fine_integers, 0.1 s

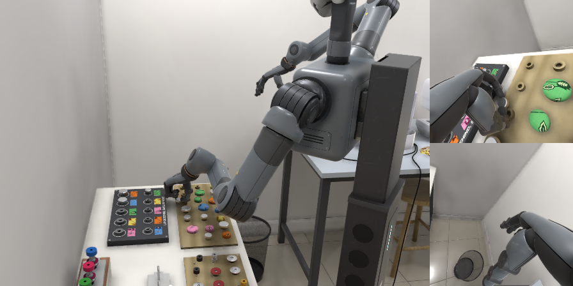R 444 -413 306, 0 0 -100, 100 0 0, 96, tips 17 -13 122, 29 106 123, 6 107 125, -18 107 121. L 542 103 10, 0 1 -100, -100 -8 0, 8, tips 17 -29 107, 25 -62 109, 6 -44 73, -13 -40 65. Base. Camera -337 1243 818, 50 -78 -37, -84 -54 2
44377,-41335,30605,-22204,-22221,-22,9600,1684,-1269,12194,2906,10595,12350,560,10699,12462,-1797,10678,12109,54177,10328,975,-23029,21329,85,790,1728,-2857,10746,2532,-6200,10906,560,-4395,7289,-1316,-4044,6475,0,0,0

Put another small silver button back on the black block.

44360,-41335,30621,-22206,-22223,-24,9600,1682,-1267,12195,2905,10593,12351,560,10697,12462,-1797,10676,12109,54269,10377,1963,-23026,21330,76,0,1828,-3457,10546,2534,-5741,10757,560,-4395,6988,-1316,-4044,6175,21,0,5
